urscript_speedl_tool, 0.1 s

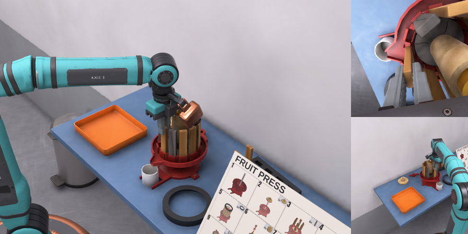R -39 972 1277, 0 100 0, 76 0 65, 11. Camera 1165, 0 59 81, 100 0 0

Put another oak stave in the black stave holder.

speedl(in_tool([-0.001, 0.000, -0.140, 0.00, 0.00, 0.00]), a=5)
rq_move(255)
